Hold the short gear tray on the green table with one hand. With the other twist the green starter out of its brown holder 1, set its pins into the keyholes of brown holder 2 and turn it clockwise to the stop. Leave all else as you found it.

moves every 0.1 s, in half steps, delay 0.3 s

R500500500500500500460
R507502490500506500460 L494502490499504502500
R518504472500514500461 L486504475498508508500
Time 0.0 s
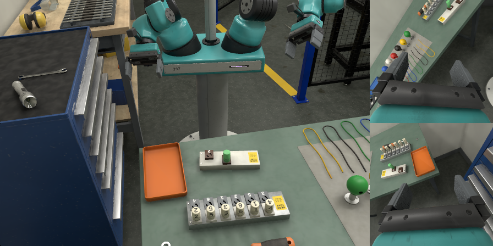C539 R456635482497547412400506507094 L589629498470547417444562555094

R531508448501524498500 L477508456499514512500
R544512431501534498500 L467512439498520516500
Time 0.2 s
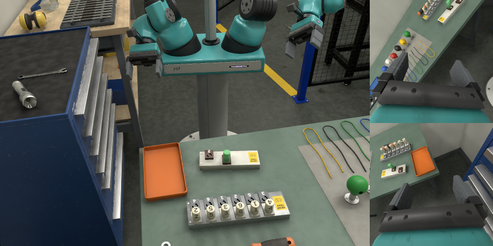C539 R456635482496547412400506508084 L588629498469547417444562555094

R553516421503540497500 L462516429499524518500
R558518419504544493500 L459518424500526521500
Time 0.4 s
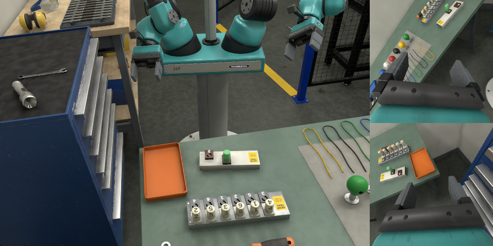C539 R459636478490547412401506514066 L587630494465545418444560557094

R559520421505546489500 L455520423501526519500
R558524425508546488500 L455524423504528516500
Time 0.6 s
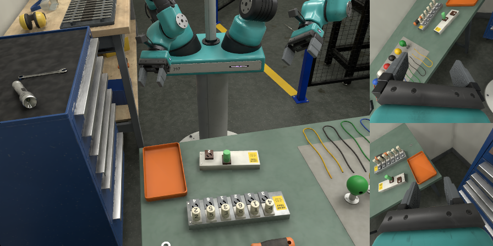C539 R464638470478547415404507528050 L583631487455542421446557561094

R557524431509544484500 L454524425504528514500
R558524435510542480500 L456526426507526512500
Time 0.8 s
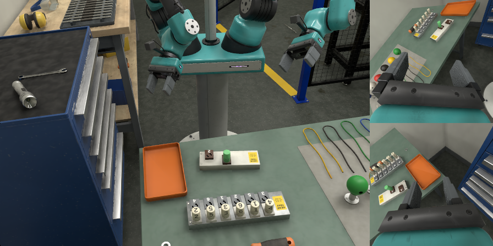C539 R472640459462551422413510549050 L577634476442537428449552568094

R557524437511542476500 L454528425509526511500
R554526440511540474500 L453530429510526507500
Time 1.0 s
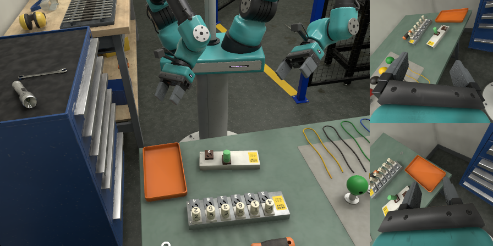C539 R477642453455554429421512560050 L573636470434536434453549573094

R555528443514536473500 L453534429512526503500
R554528449515534469500 L455536429514526502500
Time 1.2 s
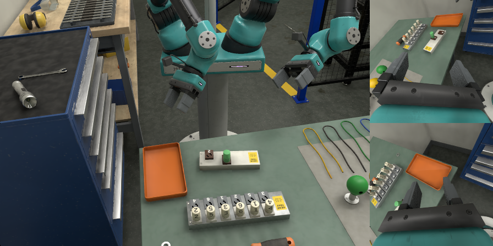C539 R485645445448562442436516575050 L567640460424534444460543581094

R555530451516532465500 L455540429517526499500
R554528455516528465500 L456540436518522495500
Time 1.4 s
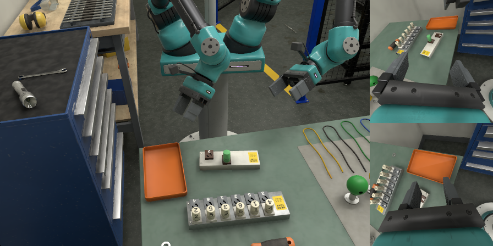C539 R491648439447570453449518584050 L562644452419535454468539586094

R553530459518526464500 L455544438520520489500
R550530462519524462500 L453550437523520486500
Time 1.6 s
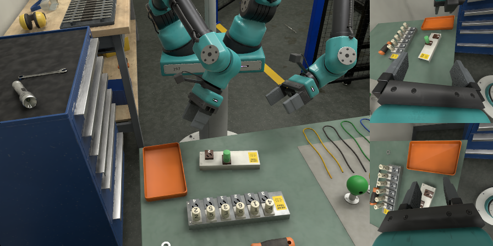C539 R498652433451580465463518591050 L557648444414538465477533592094

R548530468520520460500 L455552446524518482500
R550530470520516458500 L459554453525514478500
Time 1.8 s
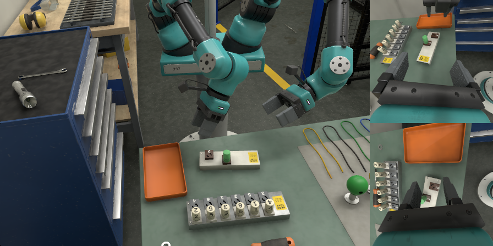C539 R503654430457586472472516594050 L554651439413542472484528594094

R542526476517512461500 L467548464523510475500
R536522483514510466500 L476540475520506479500
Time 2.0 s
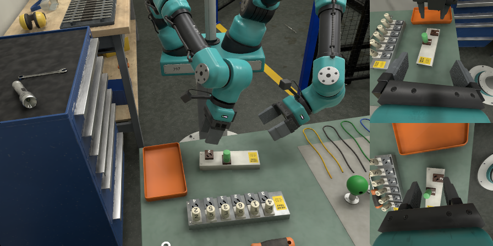C539 R508657426468593482482512598050 L549657432414549484493520598094

R524516490511508474500 L485526486513504485500
R514512494509504484500 L490520493509502490500
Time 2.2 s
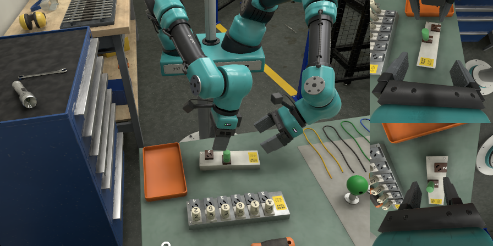C539 R514660423482598491489507599050 L545663427418558493499511599094

R507506496505502491500 L493510496504500493500
R502504499502500494500 L497506497501500496500
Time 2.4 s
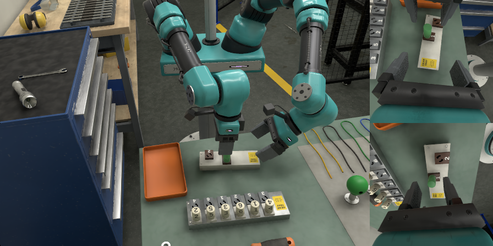C539 R518663421495600498494502600050 L542668425424564500503503600094

R500502500 L500500500501500498500
hold
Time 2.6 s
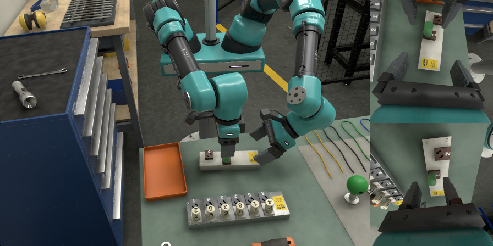C539 R519663421499600500494500600050 L541669424425567502503500600094

L500500500
hold
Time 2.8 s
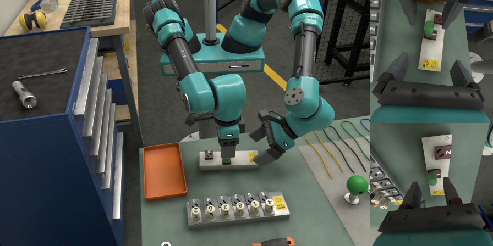C539 R519663421500600500494500600050 L541669424426567502503500600094

hold
R500502500500500500485 L500502500500500500482
R499510502 L496508501
R501520502500502500500 L491516502
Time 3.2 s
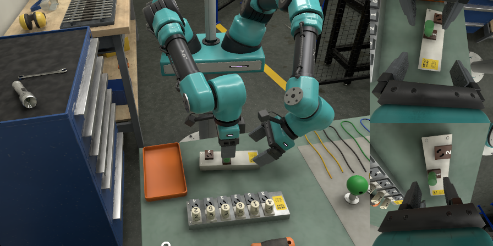C539 R519663421500600500494500600050 L541669424426567502503500600094

R501528502 L489526501
R501534502 L491532502
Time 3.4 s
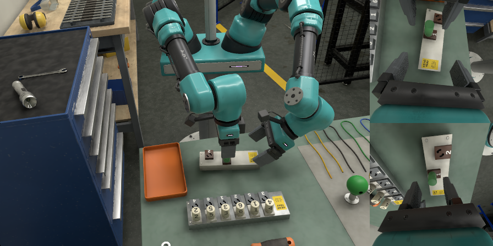C539 R519664421500600500494500600042 L541669424426567502503500600088

R499532502 L495530503
R499526502 L498526501
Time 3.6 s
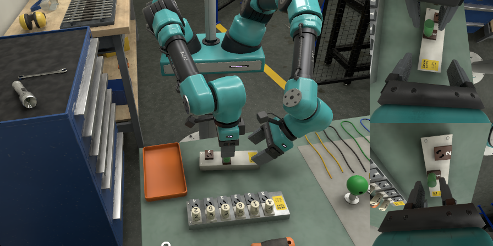C539 R520666421500600500495500600035 L540671424426567502503500600076

R500518500 L500518500
R501510498 L500510500
